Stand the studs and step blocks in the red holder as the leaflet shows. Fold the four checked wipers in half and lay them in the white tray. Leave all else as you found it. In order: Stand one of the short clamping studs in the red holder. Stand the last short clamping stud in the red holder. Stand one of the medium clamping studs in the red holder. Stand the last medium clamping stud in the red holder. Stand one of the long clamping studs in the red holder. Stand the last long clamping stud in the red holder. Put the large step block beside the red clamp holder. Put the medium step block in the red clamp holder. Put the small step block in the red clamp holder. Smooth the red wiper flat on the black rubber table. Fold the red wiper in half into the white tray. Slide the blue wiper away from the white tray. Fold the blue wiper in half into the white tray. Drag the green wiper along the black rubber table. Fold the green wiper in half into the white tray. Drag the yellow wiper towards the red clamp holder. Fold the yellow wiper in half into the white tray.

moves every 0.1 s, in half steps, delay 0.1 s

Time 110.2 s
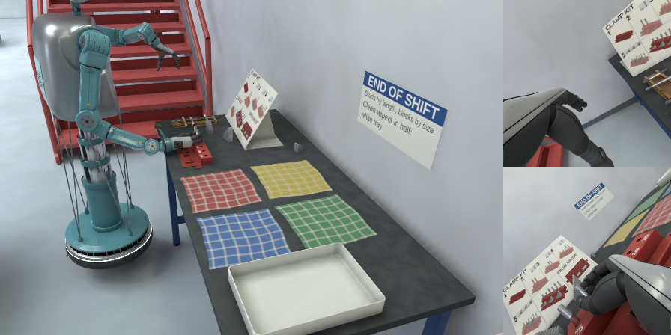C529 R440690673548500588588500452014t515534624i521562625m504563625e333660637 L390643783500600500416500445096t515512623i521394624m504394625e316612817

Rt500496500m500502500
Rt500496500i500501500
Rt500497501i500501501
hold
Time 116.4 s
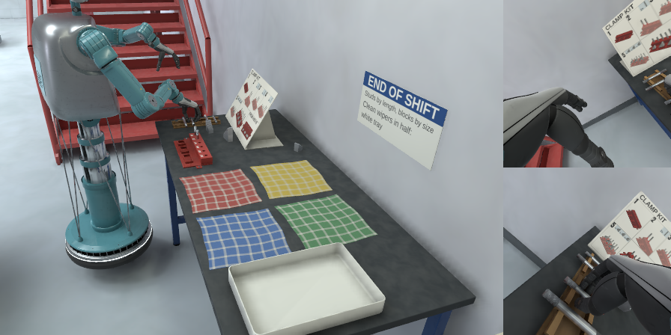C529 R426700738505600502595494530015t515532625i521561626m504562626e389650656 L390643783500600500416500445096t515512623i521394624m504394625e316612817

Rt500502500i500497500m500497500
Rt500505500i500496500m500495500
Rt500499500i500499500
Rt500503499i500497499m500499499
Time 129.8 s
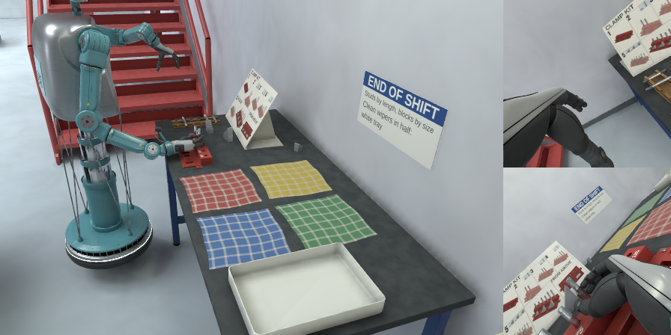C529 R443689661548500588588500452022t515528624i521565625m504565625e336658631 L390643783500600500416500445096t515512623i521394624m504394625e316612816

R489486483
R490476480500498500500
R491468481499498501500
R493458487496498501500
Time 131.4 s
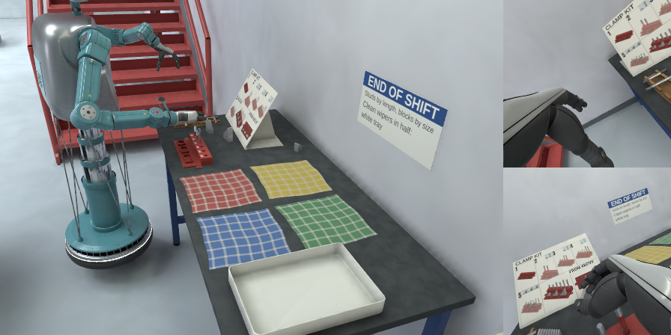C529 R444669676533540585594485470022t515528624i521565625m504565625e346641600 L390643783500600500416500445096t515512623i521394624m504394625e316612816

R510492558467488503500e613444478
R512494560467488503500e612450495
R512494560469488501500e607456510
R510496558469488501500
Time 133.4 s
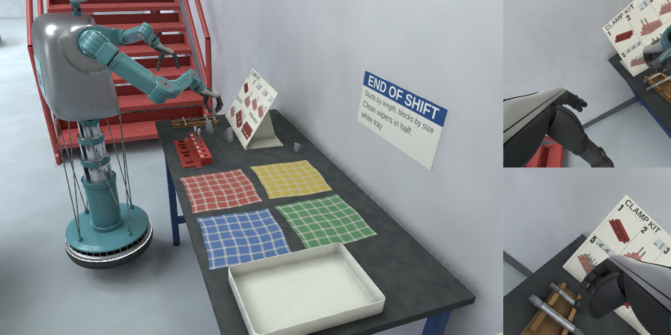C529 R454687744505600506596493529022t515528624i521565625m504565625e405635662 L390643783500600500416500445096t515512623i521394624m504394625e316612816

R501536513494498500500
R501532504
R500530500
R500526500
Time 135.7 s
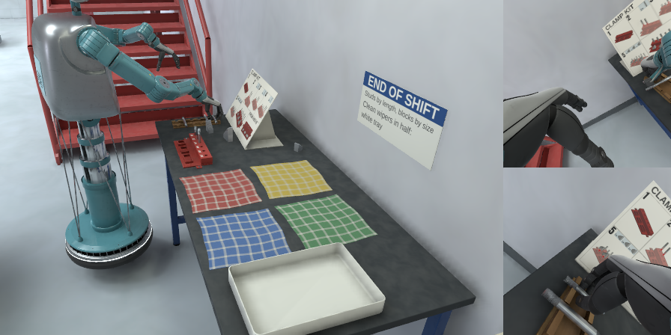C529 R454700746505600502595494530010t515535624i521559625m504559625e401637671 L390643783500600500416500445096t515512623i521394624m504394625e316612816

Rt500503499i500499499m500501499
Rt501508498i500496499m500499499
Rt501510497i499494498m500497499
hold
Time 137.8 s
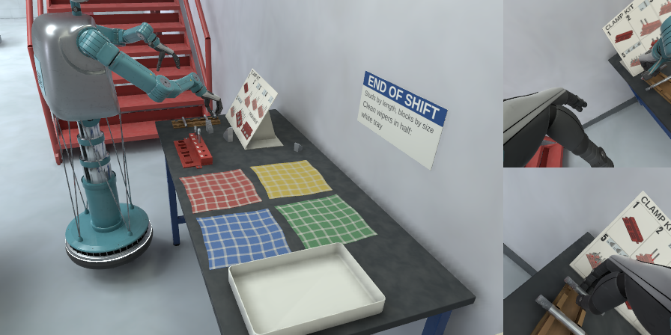C529 R454692746505600502595494530008t515536624i521558625m504558625e403635669 L390643783500600500416500445096t515512623i521394624m504394625e316612816

R498462474511504500500
R497466464516506499500
R498472456520508498500t500508498
R498476450521508500500
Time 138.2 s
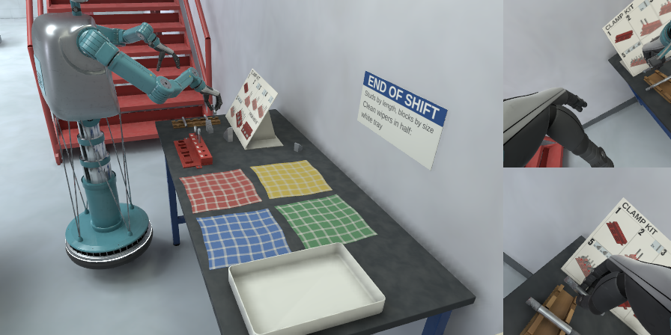C529 R454683742506599510596492528008t515536624i521558625m504558625e405635660 L390643783500600500416500445096t515512623i521394624m504394625e316612817

R497476446524508500500
R495476445524510500500
R495478445526510498500
R497478446526510498500e485494424
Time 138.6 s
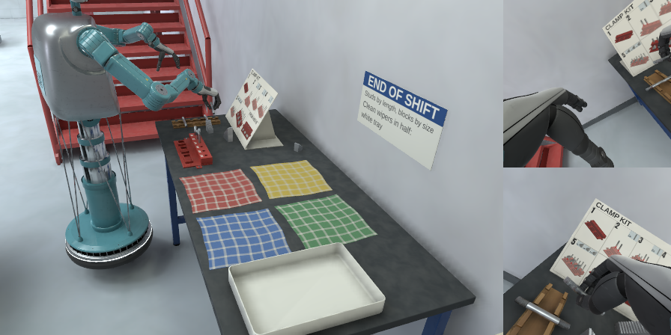C529 R453678731507596526597487520008t515535624i521558625m504558625e404636643 L391643783500600500416500445096t515512623i521394624m504394625e316612817

R497478446526510498500e483488426
R497478446523510498500
R494480446523508498500
R495478447526508498500
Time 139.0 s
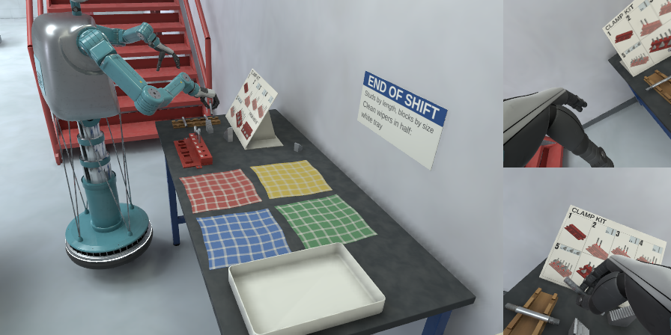C529 R453673720511590542598483510008t515535624i521558625m504558625e400634628 L391643783500600500416500445096t515512623i521394624m504394625e316612816

R497478446526510498500
R497478446524510500500
R494480446524510500500
R494480446526508498500
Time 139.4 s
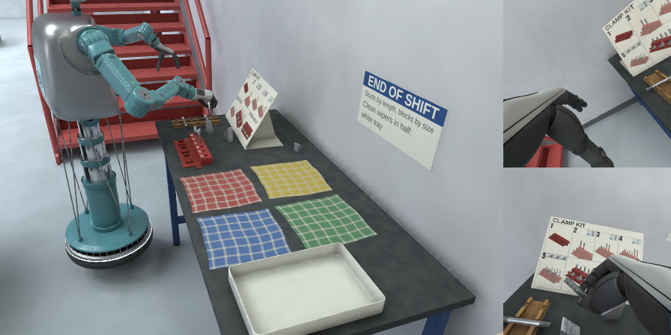C529 R452668708516580559598481499008t515535624i521558625m504558625e392630611 L390643783500600500416500445096t515512623i521394624m504394625e316612816

R495484447524508497500
R495486447524510497500e465480453
R495490447524510500500e461484457
R495494447526510498500e451496464
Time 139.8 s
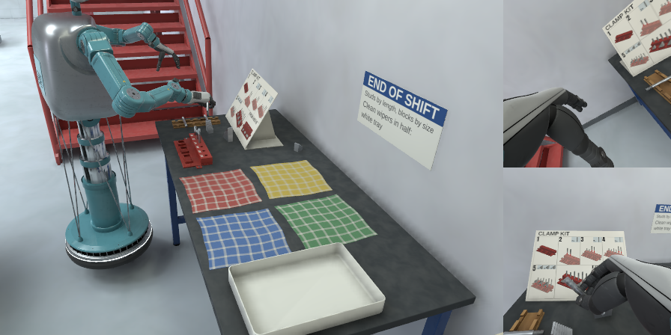C529 R451664699521569569598481490008t515535624i521558625m504558625e387627602 L390643783500600500416500445096t515512623i521394624m504394625e316612817

R495498447526510498500e440510470
R495502447526510498500
R497502449526510498500
R495502447524510497500
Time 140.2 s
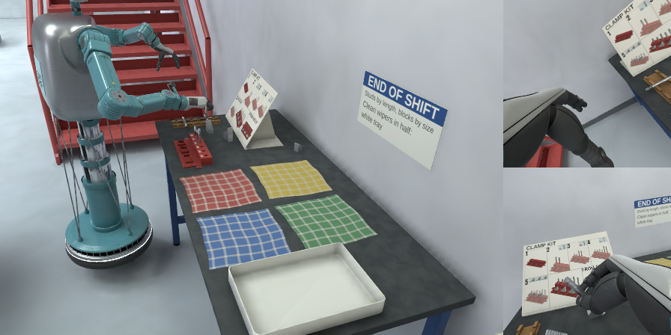C529 R450663688526555579596483480008t515535624i521558625m504558625e375628596 L390643783500600500416500445096t515512623i521394624m504394625e316612817

R495502447523510498500
R495502447524510500500
R495502447526510498500
R495502447526510498500
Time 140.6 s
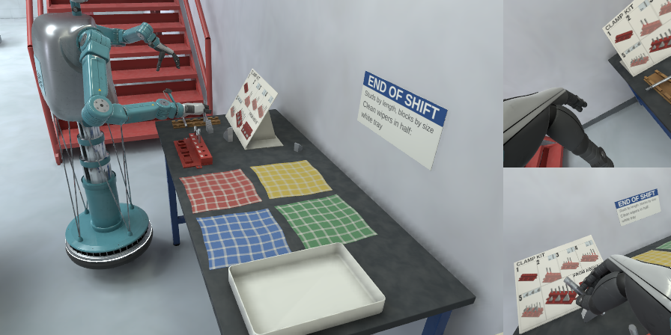C529 R449662676533538586594487470008t515535624i521558625m504558625e354637597 L390643783500600500416500445096t515512623i521394624m504394625e316612817

R495502450526510498500
R497502449524510497500
R497502449524510497500
R495502450526508498500
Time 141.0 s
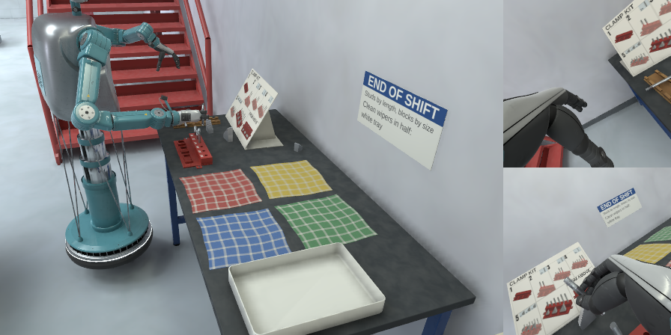C529 R449662666539524589592491462008t515535624i521558625m504558625e344642602 L390643783500600500416500445096t515512623i521394624m504394625e316612817

R494504452524508500500
R494506454523508498500
R496510463518508499500
R498516472514506498500e486520535
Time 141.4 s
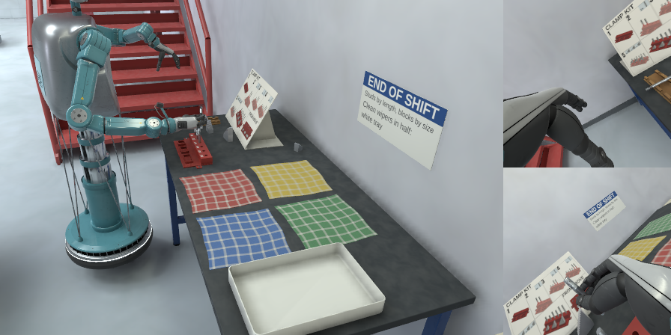C529 R448663656545508589590497456008t515535624i521558625m504558625e337646608 L390643783500600500416500445096t515512623i521394624m504394625e316612817

R499526482510504499500
R499534490
R499536496503502500500
R500540497
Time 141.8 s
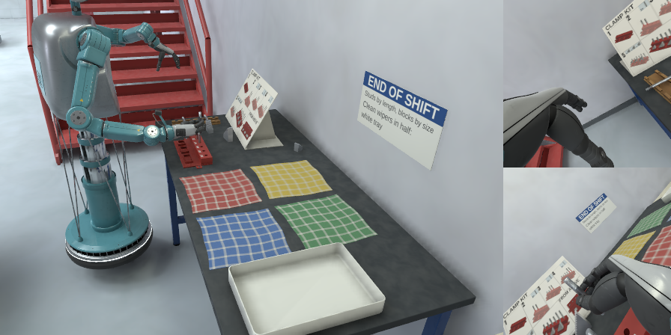C529 R448667652547501588588500453008t515535624i521558625m504558625e335650614 L390643783500600500416500445096t515512623i521394624m504394625e316612816

R500540500
R501538501
R500534500
R500528500
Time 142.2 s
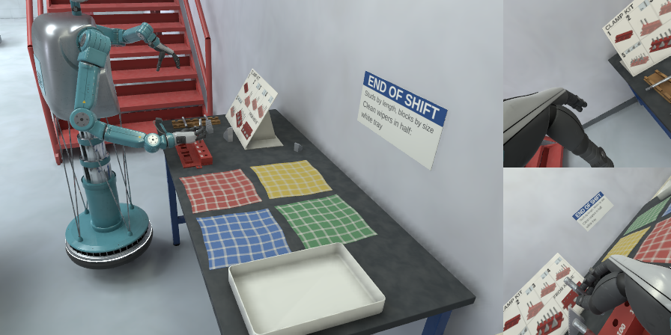C529 R448675651548500588588500452008t515535624i521558625m504558625e336653619 L390643783500600500416500445096t515512623i521394624m504394625e316612816

R500522500
R500516500
R500510500
R500506500
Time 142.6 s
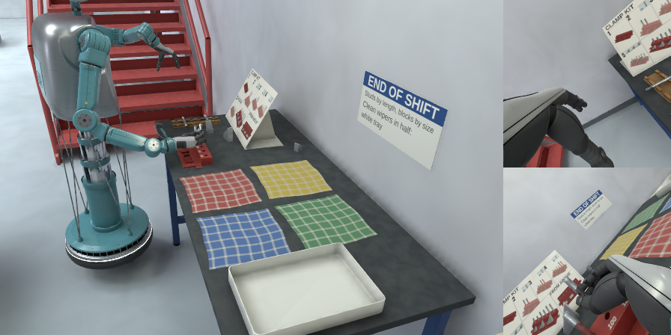C529 R448680651548500588588500452008t515535624i521558625m504558625e338655621 L390643783500600500416500445096t515512623i521394624m504394625e316612816

hold
hold
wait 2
R497502500
R497504500
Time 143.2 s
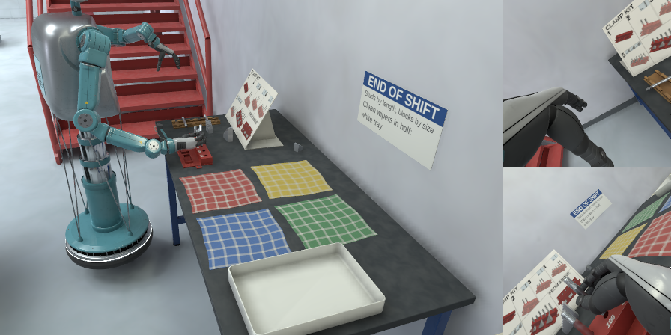C529 R448681651548500588588500452008t515535624i521558625m504558625e338655621 L390643783500600500416500445096t515512623i521394624m504394625e316612816

R499508501
R500508500
R500510500
R500510500
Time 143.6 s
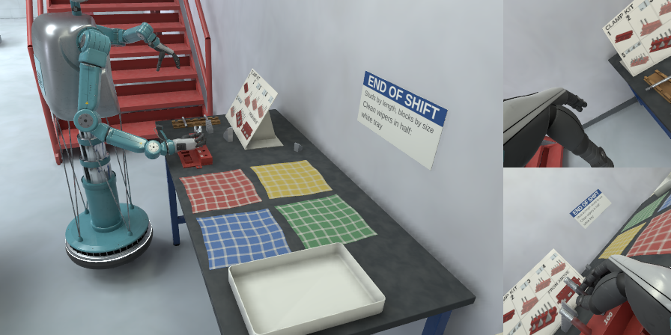C529 R447683651548500588588500452008t515535624i521558625m504558625e339655622 L390643783500600500416500445096t515512623i521394624m504394625e316612816

R500510500
R500510500
R500510500
R500510500
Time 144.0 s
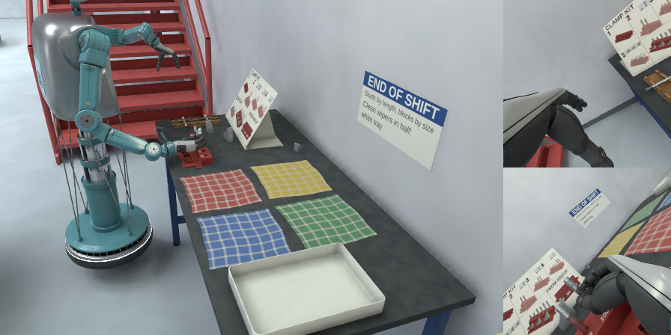C529 R447685651548500588588500452008t515535624i521558625m504558625e339656623 L390643783500600500416500445096t515512623i521394624m504394625e316612816

R500510500
R500510500
R500510500
R500510500
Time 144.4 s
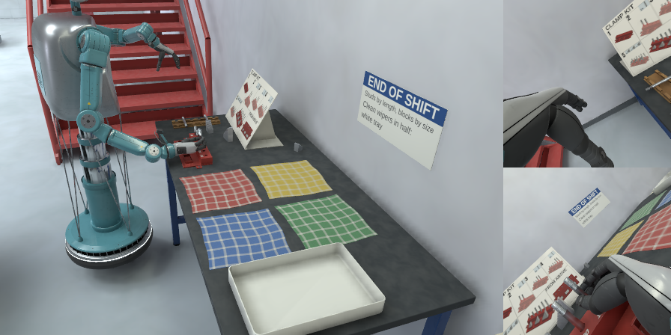C529 R447687651548500588588500452008t515535624i521558625m504558625e340656624 L390643783500600500416500445096t515512623i521394624m504394625e316612816

R500510500
R500510500
R500508500
R500504500
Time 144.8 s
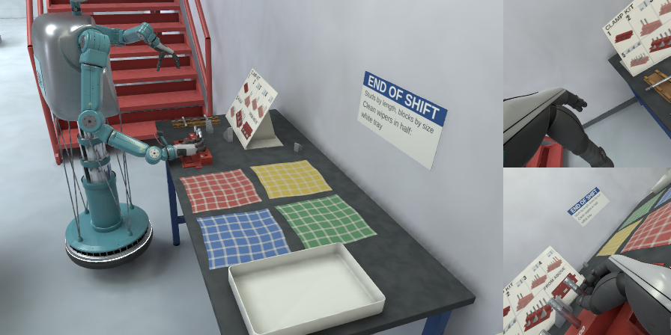C529 R447689651548500588588500452008t515535624i521558625m504558625e341657625 L390643783500600500416500445096t515512623i521394624m504394625e316612816

hold
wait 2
Rt501504499i500498499m500498499
Rt500501500i500499500m500499500
Rt500499500i500501500m500501500
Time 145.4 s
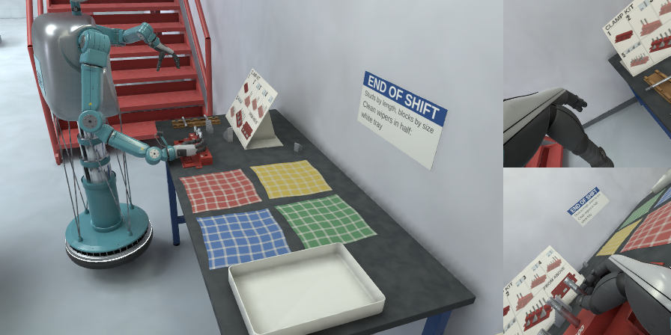C529 R447690651548500588588500452008t515535624i521558625m504558625e342657625 L390643783500600500416500445096t515512623i521394624m504394625e316612816

Rt500498500i500502500m500502500
Rt500498500i500502500m500503500
Rt500497500i500503500m500503500
Rt500496500i500505500m500505500
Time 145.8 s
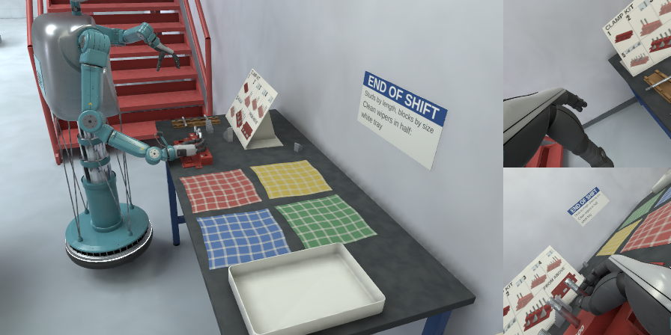C529 R447690651548500588588500452012t514533624i521560625m504561625e342657625 L390643783500600500416500445096t515512623i521394624m504394625e316612816

Rt501496500
hold
hold
hold
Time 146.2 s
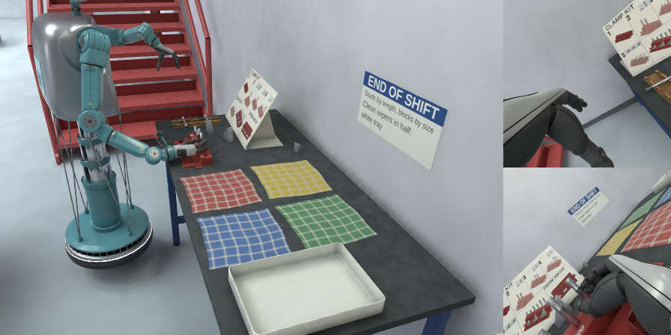C529 R447690651548500588588500452021t515529624i521564625m504565625e342657625 L390643783500600500416500445096t515512623i521394624m504394625e316612816

hold
hold
R497498497
R496496493
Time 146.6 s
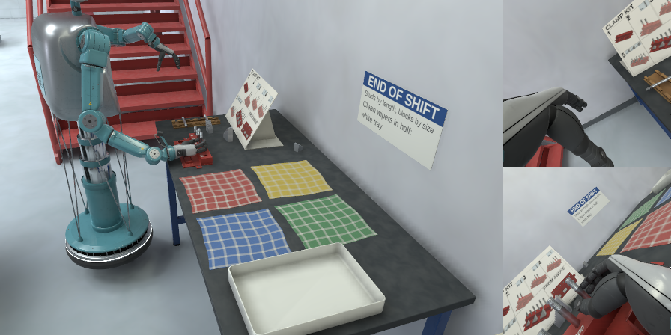C529 R447690651548500588588500452022t515529624i521565625m504565625e342657625 L390643783500600500416500445096t515512623i521394624m504394625e316612816

R493490487
R489486483e485496489
R490478480e481492485
R491468481497498500500e478488476
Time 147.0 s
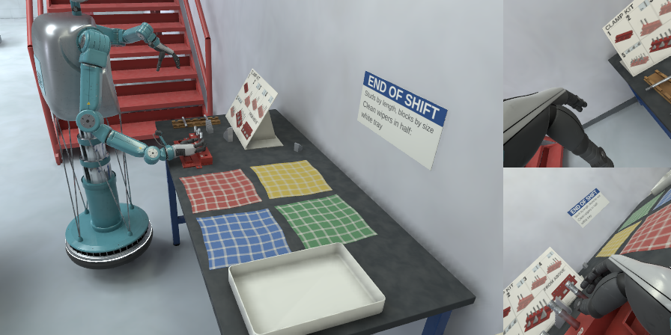C529 R446688649548500588588500452022t515529624i521565625m504565625e340656623 L390643783500600500416500445096t515512623i521394624m504394625e316612816

R495456486494498500500
R495450491493498501500
R496446498493496501500
R497446506490496501500
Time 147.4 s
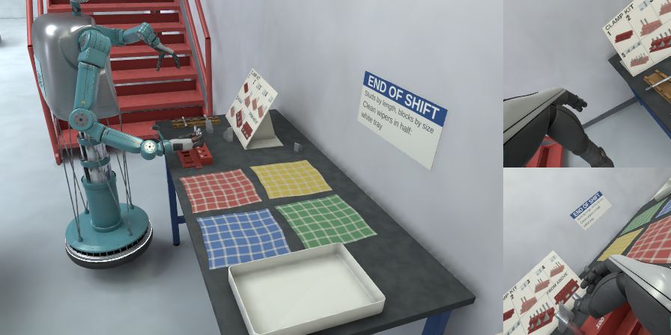C529 R444680646547504588588499453022t515529624i521565625m504565625e335652617 L390643783500600500416500445096t515512623i521394624m504394625e316612817

R496454517484494501500
R493464528482492501500
R488476541476490500500
R486486550472490502500
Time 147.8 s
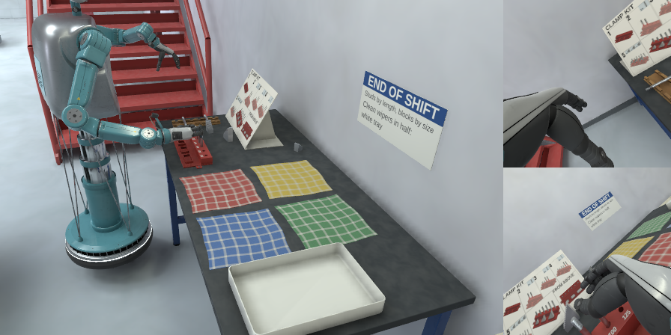C529 R443670649543513589590495457022t515529624i521565625m504565625e333646608 L390643783500600500416500445096t515512623i521394624m504394625e316612817

R483492556469488501500
R482494557469488501500
R485494557469488501500
R485494557469488501500
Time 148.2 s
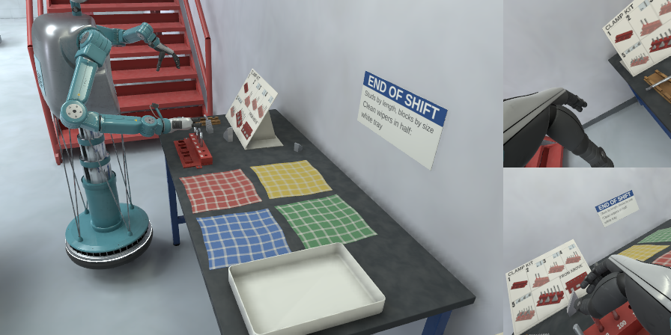C529 R440669660536533587593488466022t515529624i521565625m504565625e336639599 L390643783500600500416500445096t515512623i521394624m504394625e316612817

R483494559467488503500
R483494559467488503500e590440459
R483494559470488503500e600440470
R485494560470488503500
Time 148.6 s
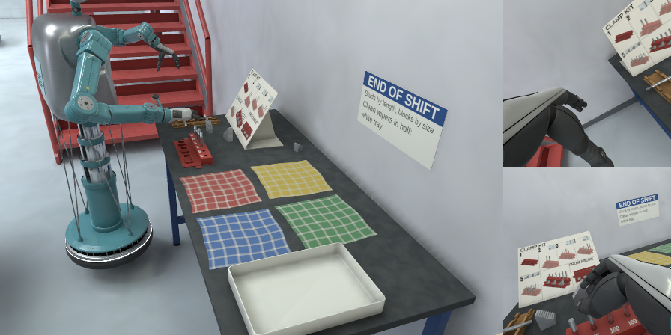C529 R436668672528553580596483478022t515529624i521565625m504565625e351628590 L390643783500600500416500445096t515512623i521394624m504394625e316612816

R483496562469488501500
R483498562467488503500
R483500562467488503500
R483506562467488503500
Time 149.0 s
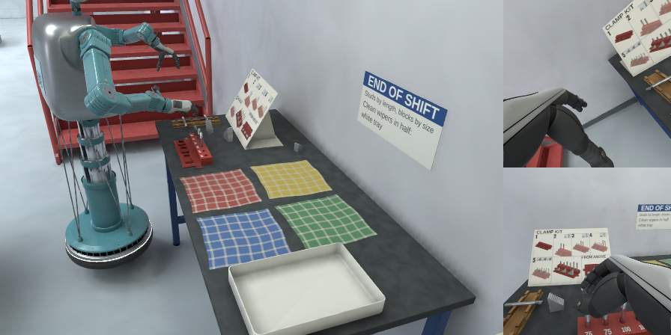C529 R432668685521570568598481490022t515529624i521565625m504565625e372620590 L390643783500600500416500445096t515512623i521394624m504394625e316612816

R482516566469488501500
R480522570470488503500
R478526574470488503500
R477528575467486503500
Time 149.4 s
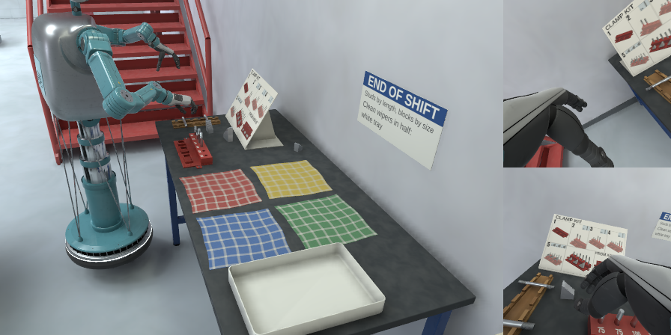C529 R428672698515584552598481503022t515529624i521565625m504565625e382629601 L390643783500600500416500445096t515512623i521394624m504394625e316612816

R477528575467486503500
R480528576470488503500e525552599
R478530577470488503500
R478530574469488501500
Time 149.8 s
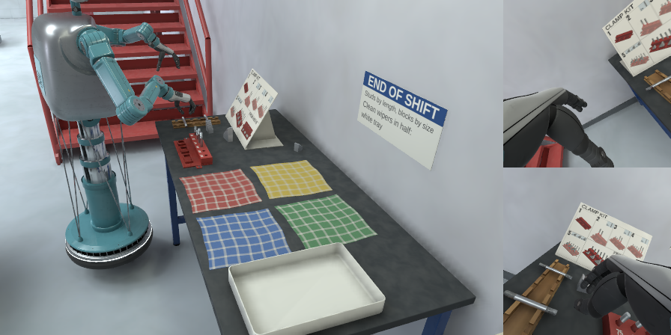C529 R423678713509594532598486515022t515529624i521565625m504565625e386643620 L390643783500600500416500445096t515512623i521394624m504394625e316612816

R478530574469488501500
R478530571472490502500
R482532560477492502500
R487534545483492502500
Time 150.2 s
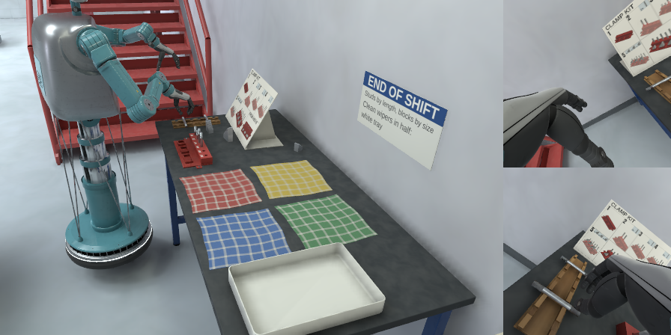C529 R418685728506599511596491526022t515529624i521565625m504565625e389649643 L390643783500600500416500445096t515512623i521394624m504394625e316612816

R492534527490494501500
R495534515494498500500e498502518
R497532506
R500530500500500500500
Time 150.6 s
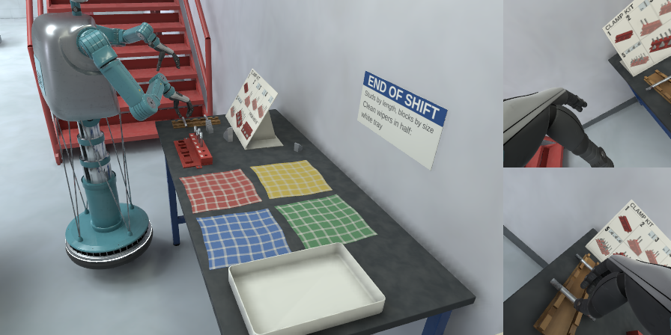C529 R416692734505600502595495531022t515529624i521565625m504565625e388651652 L390643783500600500416500445096t515512623i521394624m504394625e316612816

R500526500
R501522499
R500518500
R500516500
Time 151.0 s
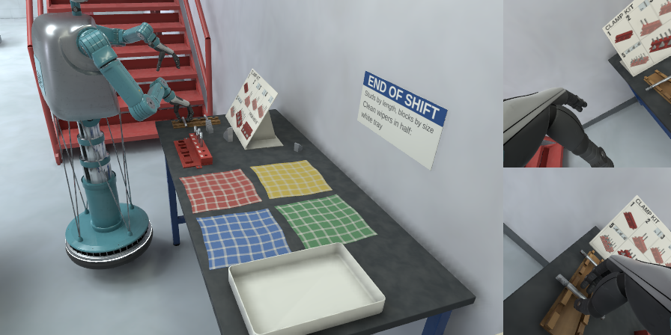C529 R416698734505600502595495531022t515529624i521565625m504565625e387651652 L390643783500600500416500445096t515512623i521394624m504394625e316612816

R500510500
R500506500
hold
hold
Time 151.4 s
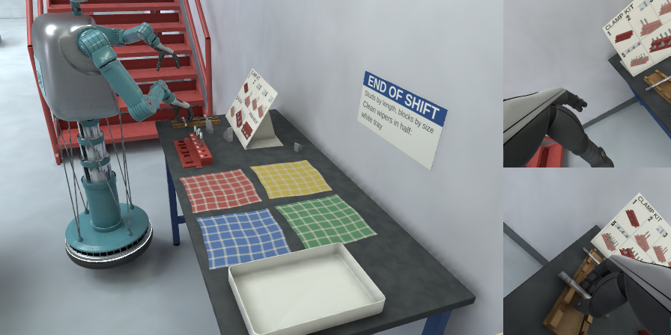C529 R416700734505600502595495531022t515529624i521565625m504565625e386652652 L390643783500600500416500445096t515512623i521394624m504394625e316612816

hold
Rt500505500i500495500m500495500
hold
Rt500503500i500498500m500498500
Rt500505499i500497499m501498499
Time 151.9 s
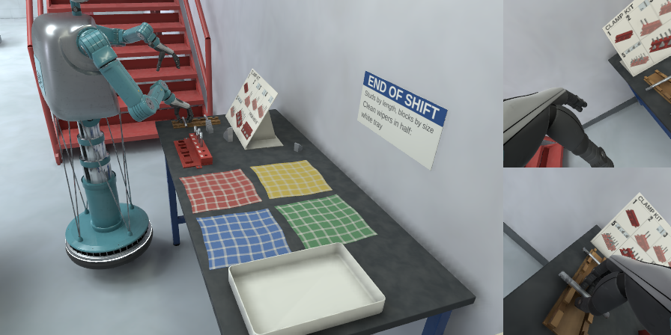C529 R416700734505600502595495531014t515533624i521561625m504561625e386652652 L390643783500600500416500445096t515512623i521394624m504394625e316612816

Rt501508498i500495499m501497499
Rt501510497i500493498
Rt500506498i500495498
Rt500507498i500495498m500498499
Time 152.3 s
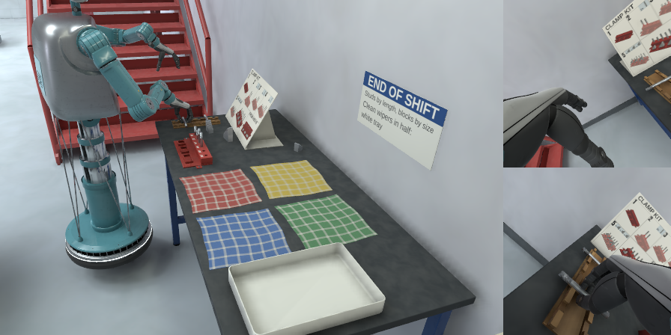C529 R416700734505600502595495531008t516536623i521559625m505560625e386652652 L390643783500600500416500445096t515512623i521394624m504394625e316612816

Ri500494498m500497499
hold
hold
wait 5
R499498499
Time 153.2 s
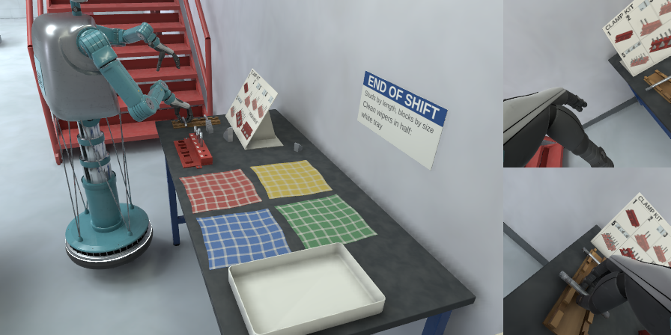C529 R416700734505600502595495531008t515536624i521559625m505559625e386652652 L390643783500600500416500445096t515512623i521394624m504394625e316612816

R499496499
R500492500
R500486500
R500478500t501508498
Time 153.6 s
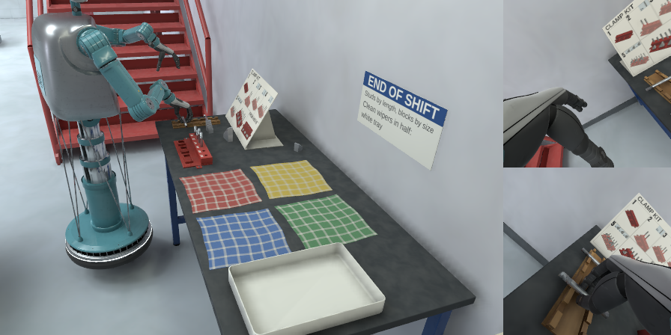C529 R416699734505600502595495531008t515536624i521558625m505559625e386652652 L390643783500600500416500445096t515512623i521394624m504394625e316612816

R500470500
R500462500
R501458499
R502454496e517490498
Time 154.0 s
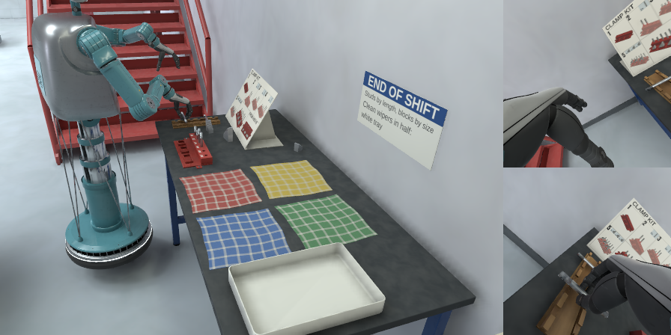C529 R416692734505600502595495531008t515536624i521558625m505559625e387651652 L390643783500600500416500445096t515512623i521394624m504394625e316612816

R503452492503502500500
R506456483508504500500
R510462475513504499500
R513468461517506498500
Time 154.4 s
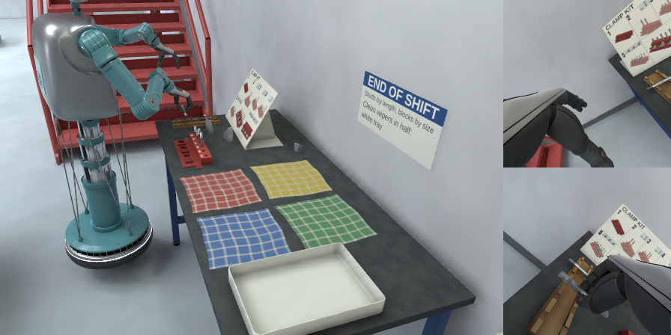C529 R417683732505600506596494529008t515536624i521558625m505559625e390649650 L390643783500600500416500445096t515512623i521394624m504394625e316612817

R516470453521508500500
R518472448523510498500
R519474447524510497500
R518476446526510498500e494474416
